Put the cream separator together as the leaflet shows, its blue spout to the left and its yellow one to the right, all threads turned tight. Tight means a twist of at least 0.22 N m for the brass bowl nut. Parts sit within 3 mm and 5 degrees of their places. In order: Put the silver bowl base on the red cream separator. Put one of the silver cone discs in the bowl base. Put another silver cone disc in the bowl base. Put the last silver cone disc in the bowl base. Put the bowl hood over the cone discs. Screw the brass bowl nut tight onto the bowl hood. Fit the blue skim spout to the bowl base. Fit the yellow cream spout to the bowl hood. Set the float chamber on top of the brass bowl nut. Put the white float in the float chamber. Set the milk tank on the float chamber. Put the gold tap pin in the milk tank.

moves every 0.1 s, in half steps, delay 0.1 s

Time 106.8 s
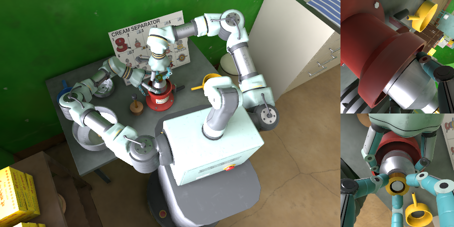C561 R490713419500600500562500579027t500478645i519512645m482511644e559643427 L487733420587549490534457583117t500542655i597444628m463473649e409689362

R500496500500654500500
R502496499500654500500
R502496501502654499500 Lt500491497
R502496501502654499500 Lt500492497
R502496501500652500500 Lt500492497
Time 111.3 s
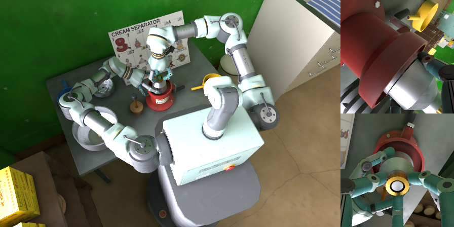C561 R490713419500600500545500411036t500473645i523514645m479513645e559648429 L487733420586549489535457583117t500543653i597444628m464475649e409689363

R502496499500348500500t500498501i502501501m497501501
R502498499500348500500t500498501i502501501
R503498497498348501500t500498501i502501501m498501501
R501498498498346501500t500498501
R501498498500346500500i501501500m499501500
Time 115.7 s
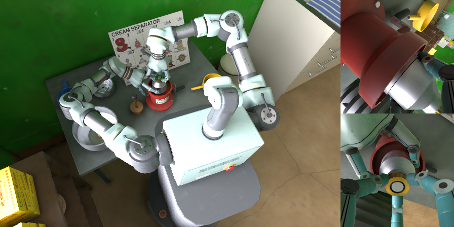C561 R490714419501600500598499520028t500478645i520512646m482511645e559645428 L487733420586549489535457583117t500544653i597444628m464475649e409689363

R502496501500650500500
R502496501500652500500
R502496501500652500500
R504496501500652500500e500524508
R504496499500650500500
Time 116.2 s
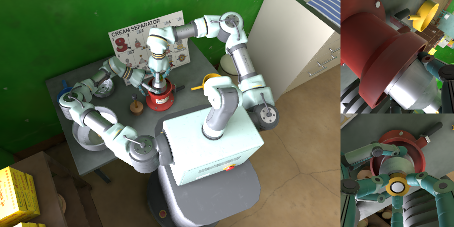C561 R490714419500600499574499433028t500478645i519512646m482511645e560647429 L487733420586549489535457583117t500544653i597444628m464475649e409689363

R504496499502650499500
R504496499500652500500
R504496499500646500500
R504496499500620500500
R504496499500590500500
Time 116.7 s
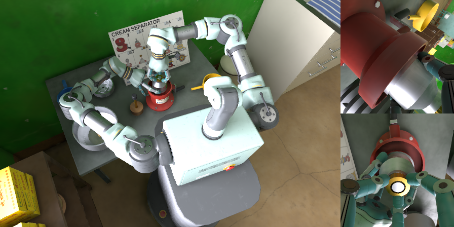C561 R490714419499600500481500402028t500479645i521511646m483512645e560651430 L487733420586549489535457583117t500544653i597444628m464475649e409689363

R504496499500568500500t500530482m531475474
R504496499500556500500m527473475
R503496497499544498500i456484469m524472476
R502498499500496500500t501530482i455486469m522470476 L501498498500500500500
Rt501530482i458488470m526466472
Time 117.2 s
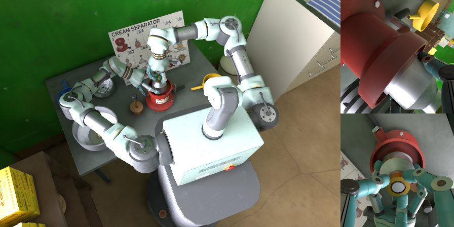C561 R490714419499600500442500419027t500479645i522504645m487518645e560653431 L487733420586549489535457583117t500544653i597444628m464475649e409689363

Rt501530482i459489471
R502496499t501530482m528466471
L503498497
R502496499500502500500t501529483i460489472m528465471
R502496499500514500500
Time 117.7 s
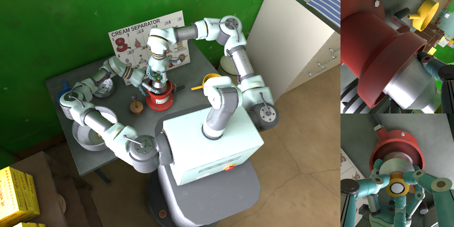C561 R490714419499600500450499414027t500479645i520506645m484516646e560652430 L488733420586549488535458584116t500543653i597444628m465474649e410689363

R502494499500528500500
R502494499500540500500t501529482i461490472m527464470
R502494501501546502500t501529483i461491473
R502494501501542502500
R502494501500534500500t501530482i461492473m527463469
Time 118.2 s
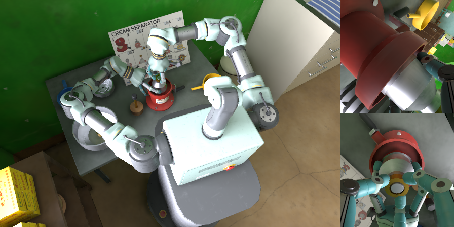C561 R490714419499600500433499426027t500479645i519507645m483516646e560653431 L489733420586549487536458583115t500542653i597444628m466475648e410689364

R500494500500526500500
R500494500502522499500t501530482i461492474m526462469
R500496500502520499500
R501496502502520499500t501530481i461492474m526461468
R502498499500496500500t501530481i462493474m527460468 L501498498500500500500
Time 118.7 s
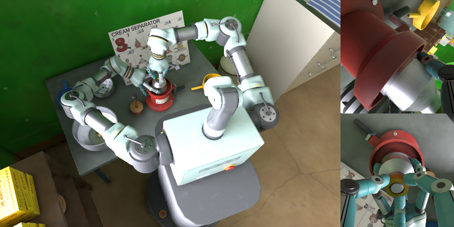C561 R490714419499600500422500437027t500479645i518508645m483516646e560654431 L489733420586549487537458583115t500543653i597444628m467475648e410689364

Rt501530482m526460468
R502498499t501530482i462493475
Rt501530482i465490476
Rt501530482i467488477
hold
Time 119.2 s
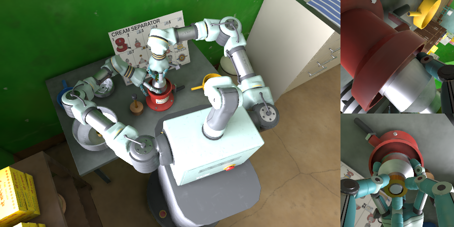C561 R491714419499600500425499434027t500478645i513513644m478512646e560654431 L489733419586549485538459583114t500542653i597444628m468474648e411689365

Rt501522489i477489487m529473477 L496498499t500484497m513512497
R501496502t500507497i493497497m508492496 L492496500t500495500i501500500m504504500
R501492502t500499500i500501500m500501500 L484492502t500501500i500500501m499500500
R501486502t500498500i501502500m498501500 L468482505t500502501i499500501m498499500
R500474500t500497500i502502500m497501500 L452472507t500503501m498499500
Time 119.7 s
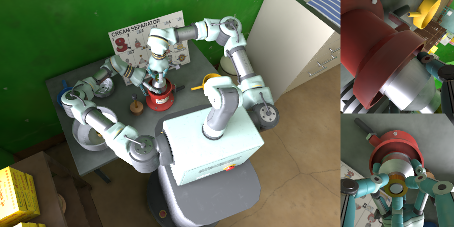C561 R490713419499600500425500434031t500477646i516514645m477514647e560654431 L488732420586549486537459583118t500544653i598444627m466473649e411689365

R501454498t500496500i503502500m496501500 L430458511t500504501i498501502m496499500
R501440496t500486500i515506500m490506499 L416450512t500525498i489506509m477492499
R503438497t500488501i516505501m491505500 L423450513t500530495i484509512m468487498
R503446497t500491501m493504500 L438458509t500526494i483510512m470488498
R503464497i506501501 L464474506t500513495i489507506
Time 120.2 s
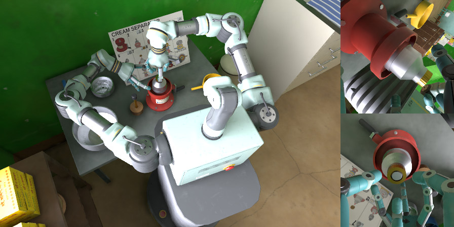C561 R490704419499600500424500435056t500464646i530519646m468518647e560648429 L474725422586549487536458583141t500571651i581453642m441463649e408684362

Rt500498500 Lt500507497i494504502
Lt500504498
hold
Lm500501500
R504498499
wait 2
R506498500 Li499500500
hold
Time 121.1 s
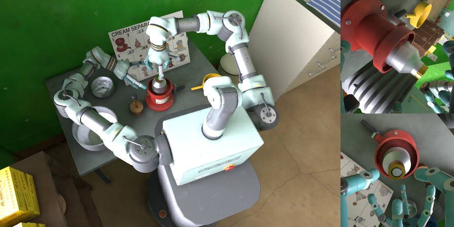C561 R490701419499600500424500435062t500461646i534520647m466519647e560645428 L470723423586549487536458583142t500581647i572459646m429459647e408682361

hold
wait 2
Rt500497501i503501501m497502501
Rt500486504i512506503m488507503
Rt500475504i525514503m475515503
Rt500464499i532518499m468519499
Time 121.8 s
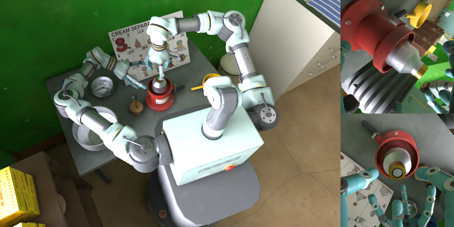C561 R491701419499600500424500435070t500457648i537522648m463521648e561645428 L470723423586549487536458583142t500581647i571459646m429459647e408682361

Ri526515497m474515497
Rt500482496
Rt500491498
hold
Rt500499500
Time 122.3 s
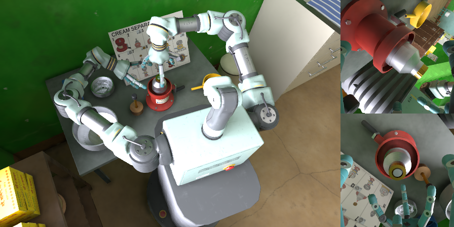C561 R491701419499600500424500435142t500419647i570540647m430540647e561645428 L470723423586549487536458583142t500581647i571459646m429459647e408682361

R504498499 L501496498
R519506503 L482500496502500506500
R542518509 L457502495502500514500
R574534519 L421508492505500526500
R601546529 L394512490505500534500
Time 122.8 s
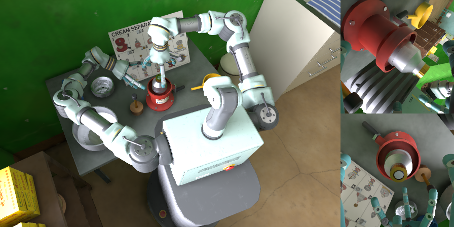C561 R493702420499600500424500435142t500418647i570541647m429541647e563646429 L468723423585551487537458583142t500581647i571459646m429459647e407682361

R621556533 L374516487507500540500
R627560534 L363518485508500544500
R630562535 L359518484506500546500
R630564535 L357518485506500546500e495458489
R630564535 L357520485506500546500
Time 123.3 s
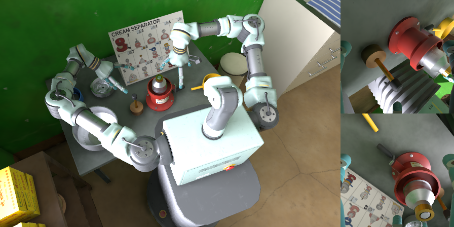C561 R515713427499600500424499435142t500418647i570541647m429541647e585654434 L443727420569572490547466581142t500582647i571459646m429459647e404674356

R632564535 L359520484506500546500
R632564535 L359520484506500546500
R632566535 L359522484508500545500
R627568534 L359522484508500545500
R627568534 L360524486508500545500
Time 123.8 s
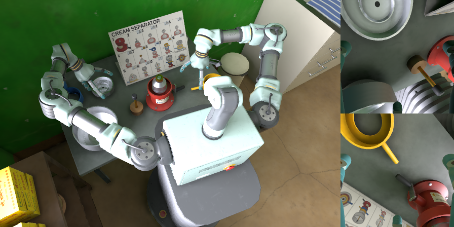C561 R540727435499600500424499435142t500418647i570541647m429541647e611662432 L413733417544590494555479580142t500582647i571459646m429459647e402668353

R619568532 L360526486506500546500
R609566528 L360528486506502546500
R585556523 L368530486506500544500
R558542513 L378532486507500542500
R531526506 L408530488505500532500
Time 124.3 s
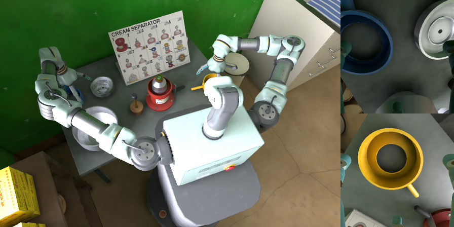C561 R563740442499600500424499435142t500418647i570541647m429541647e631671424 L383739415514599498560493580142t500582647i571459646m429459647e402668351

L438524492503500520500
L467514494
hold
hold
L501498498
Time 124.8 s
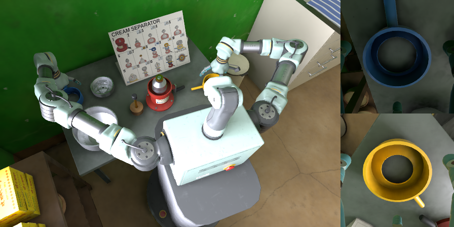C561 R567744443499600500424500435142t500418647i570541647m429541647e634672423 L370744413501600500561500580142t500582647i571459646m429459647e402671352

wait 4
R499496498
R498496499
hold
hold
hold
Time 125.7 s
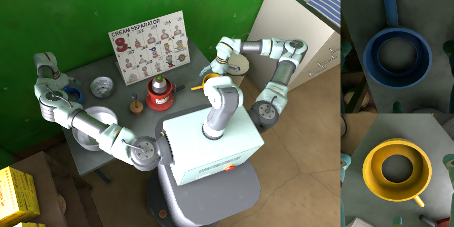C561 R567744443499600500424500435142t500418647i570541647m429541647e634672423 L370744413500600500561500580142t500582647i571459646m429459647e402671351

L504508499t500498500i498502500m502501500
L504522499t500495500i496503500m504502500
L503536497i496503500
L503542497t500496500i496502500m503502500
L503538497t500497500i496502500m503502500
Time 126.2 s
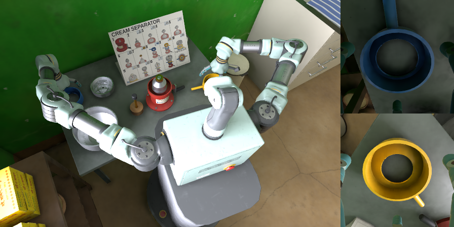C561 R566744443499600500424500435142t500418647i570541647m429541647e634672423 L370748414500600500561500580138t500577647i566462647m433461647e402673352

L503530497i496502500m503502500
Lt500498500i496502500m503502500
L501506498t500497500i496502500m503501500
Li496502500m503501500
Lt500497499i496502500m503501499
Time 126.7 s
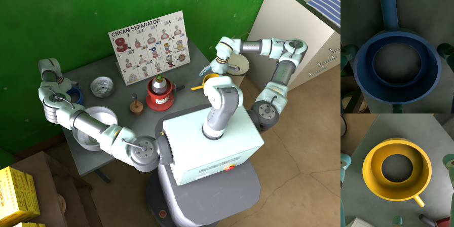C561 R566744443499600500424500435142t500418647i570541647m429541647e634672423 L370753413500600500561500580127t500572647i560465647m438464647e402676353

Lt500497499i496502500m502502499
L503498497t500497500i501500500m503502500
Lt500496501i494504501m506504501
L503496497t500487502i481511501m519510502
L503486497t500477502i468518499m530517501
L506474498500498500500t500475501i467519498m532518500
L520452499501488502500
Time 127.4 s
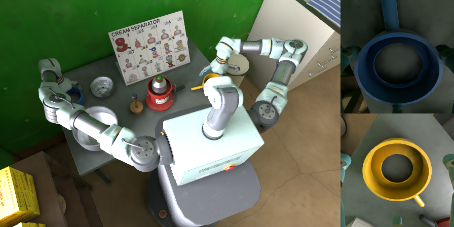C561 R566744443499600500424500435142t500418647i570541647m429541647e634672423 L370753413500600500561500580119t500569647i557467647m441466647e402676352

L541430499501476502500i468518498
L570414500500466500500
L595410499500458500500
L615414502500454500500
L625420501500452500500
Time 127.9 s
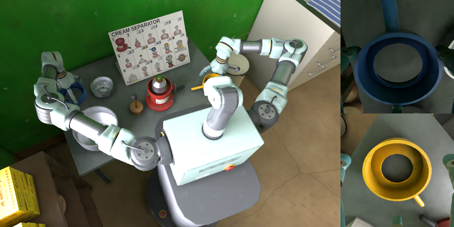C561 R566744443499600500424500435142t500418647i570541647m429541647e634672423 L379741414500600500547500588119t500568647i557467647m441466647e400668347

L629424502500450500500e507448496
L629428502500450500500e512452505
L633430501499450498500
L633434501499452498500
L635436501499452498500
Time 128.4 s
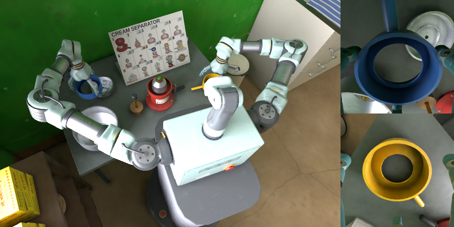C561 R566744443499600500424500435142t500418647i570541647m429541647e634672423 L404726415499600500515500599119t500568647i557467647m441466647e400657345

L635438501499450498500
L635440503499450498500
L635440503500450500500
R501498498 L635442503500452500500
L637442502500452500500
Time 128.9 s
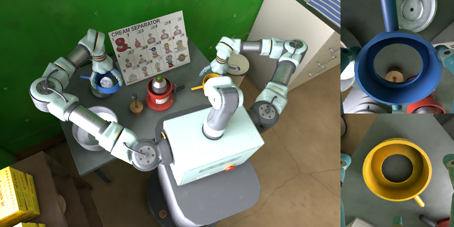C561 R566744443499600500424500435142t500418647i570541647m429541647e634672423 L431714417500600500481500598119t500568647i557467647m441466647e405651351

L637446502499452498500
L637446502499450498500
L637450502499450498500
L639452500500450500500
L641458501500452500500
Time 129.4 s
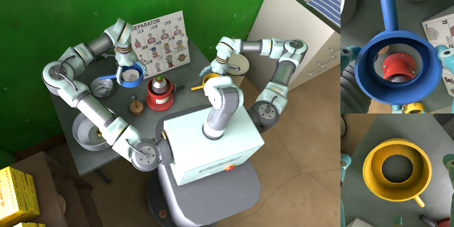C561 R567744443499600500424500435142t500418647i570541647m429541647e634672423 L459704418500600500449500586119t500568647i557467647m441466647e415644363

L639464502500452500500
L627482501499456498500
L608498500499462498500
L574512498499474498500
L541516497
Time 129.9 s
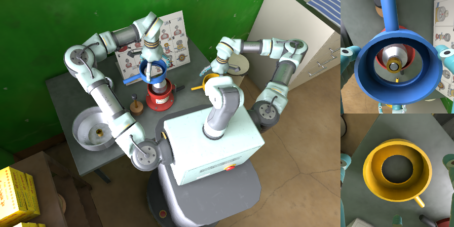C561 R567744443499600500424499435142t500418647i570541647m429541647e634672423 L485698419500600500425500566119t500568647i557467647m441466647e430641376

L516512498
L503504497502498499500
hold
hold
L499498498t500477501i468517498m533518500
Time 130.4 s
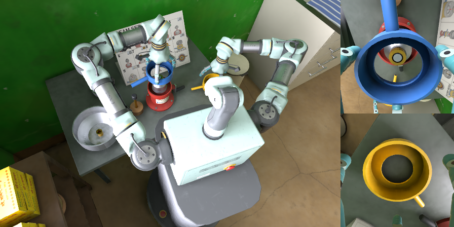C561 R567744443499600500424499435142t500418647i570541647m429541647e634672423 L491701419500600500421500561119t500568647i557467647m441466647e433643379

hold
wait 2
L495498495
hold
hold
L497498497
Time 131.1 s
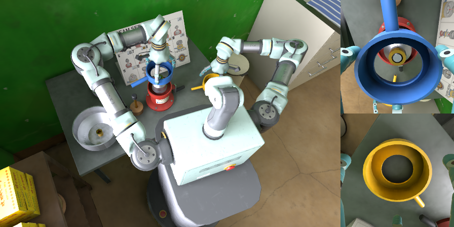C561 R567744443499600500424499435142t500418647i570541647m429541647e634672423 L490701419500600500421500561119t500568647i557467647m441466647e433643379

hold
hold
L499510496
L498522494500502500500
L498534494
L498540494
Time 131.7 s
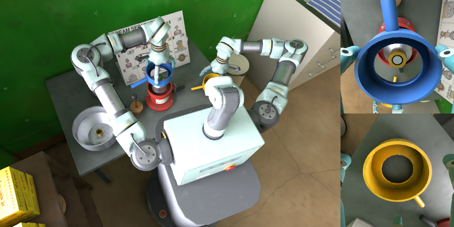C561 R567744443499600500424499435142t500418647i570541647m429541647e634672423 L490703419500600500421500561119t500568647i557467647m441466647e432644379

L499548496
L499556496
L499562496
L499564496
L499560496
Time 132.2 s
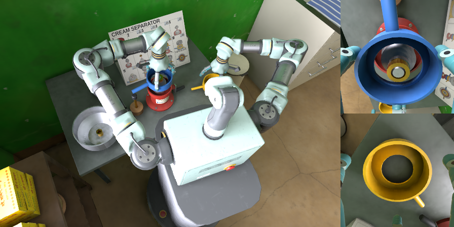C561 R567744443499600500424499435142t500418647i570541647m429541647e634672423 L490714419500600500421500562119t500568647i557467647m441466647e431650381

L499550496
L499536496
L499530498
L499520498
hold
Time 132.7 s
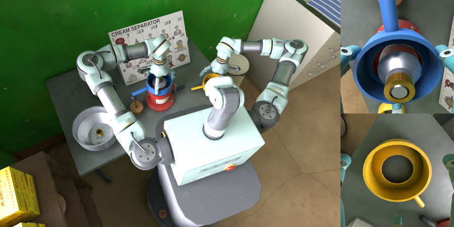C561 R567744443499600500424499435142t500418647i570541647m429541647e634672423 L490722418498600499421499562119t500568647i557467646m442466648e432656383

Li466516499
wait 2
L499488498
L499470498
L499450498
L499438496
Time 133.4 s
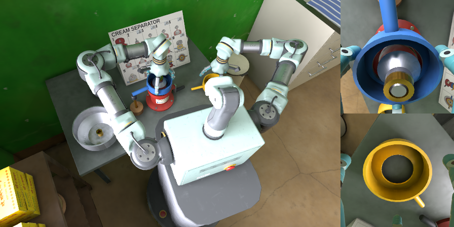C561 R567744443499600500424499435142t500418647i570541647m429541647e634672423 L490721419498600499421499562119t500568647i557467647m441466648e432655383

L499430496503502497500
L499430496
L499432498
L499438498
L499452498
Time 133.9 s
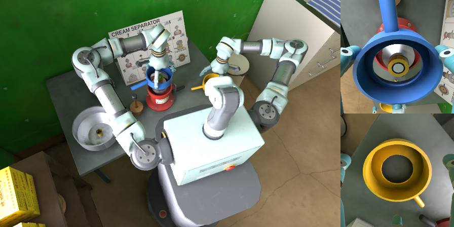C561 R567744443499600500424499435142t500418647i570541647m429541647e634672423 L490708419500600501422499562119t500568647i557467647m441466648e431648380

L499466496
L499480496
Li466515498
hold
hold
